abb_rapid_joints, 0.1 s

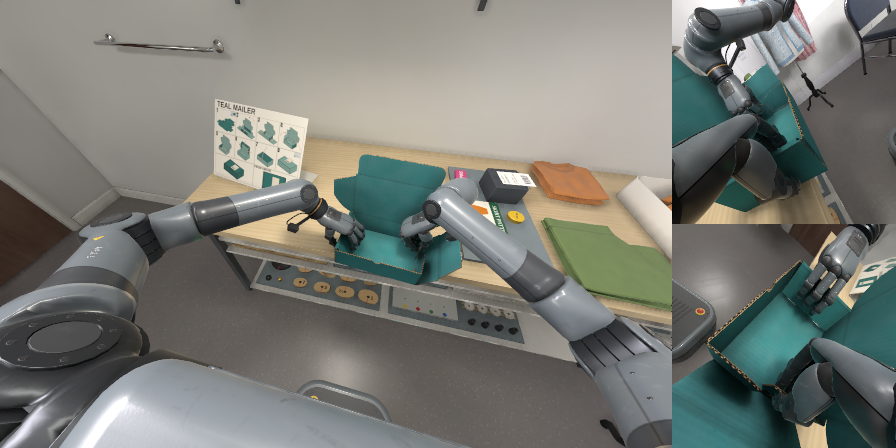R joints 42 39 -46 95 64 -81 -35, 567 -128 840, 2 -35 -94, 11 93 -35, 0, tips 17 32 122, 23 46 122, 6 47 121, -12 44 119. L joints 43 56 -55 101 102 -51 -54, 527 92 837, 1 -15 -99, -4 99 -15, 38, tips 18 -22 124, 26 -75 125, 6 -78 125, -17 -97 121. Torso joints 656. Base. Camera 124 18 1408, 64 16 -76, 24 -97 0
T_ROB_R: MoveAbsJ [41.6,39.2,-45.6,95.0,63.7,-80.5,-35.4], vmax, fine, tool0;
T_ROB_R: g_MoveTo 0.0;
T_ROB_R: Set_thumb [16.7,31.8,121.8];
T_ROB_R: Set_index [23.5,46.4,122.1];
T_ROB_R: Set_middle [5.6,46.9,120.9];
T_ROB_R: Set_ring [-12.4,44.5,119.1];
T_ROB_L: MoveAbsJ [42.8,55.7,-54.8,100.6,102.3,-51.3,-53.5], vmax, fine, tool0;
T_ROB_L: g_MoveTo 38.5;
T_ROB_L: Set_thumb [17.7,-21.7,123.9];
T_ROB_L: Set_index [26.1,-74.9,125.1];
T_ROB_L: Set_middle [5.6,-78.5,124.8];
T_ROB_L: Set_ring [-17.1,-97.4,121.0];
Set_torso [656.3];
Set_base [0.0,0.0,0.0];

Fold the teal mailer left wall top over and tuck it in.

T_ROB_R: MoveAbsJ [42.1,38.5,-46.5,93.6,63.8,-81.2,-35.5], vmax, fine, tool0;
T_ROB_R: Set_thumb [18.7,66.9,104.8];
T_ROB_R: Set_index [22.4,28.4,111.5];
T_ROB_R: Set_middle [5.6,38.1,115.2];
T_ROB_R: Set_ring [-12.5,43.5,118.3];
T_ROB_L: MoveAbsJ [45.7,53.4,-55.9,97.2,102.3,-56.4,-56.2], vmax, fine, tool0;
T_ROB_L: g_MoveTo 10.5;
T_ROB_L: Set_thumb [18.7,-48.7,115.9];
T_ROB_L: Set_index [25.1,-59.9,121.1];
T_ROB_L: Set_middle [5.6,-76.5,122.8];
T_ROB_L: Set_ring [-16.1,-82.4,121.0];
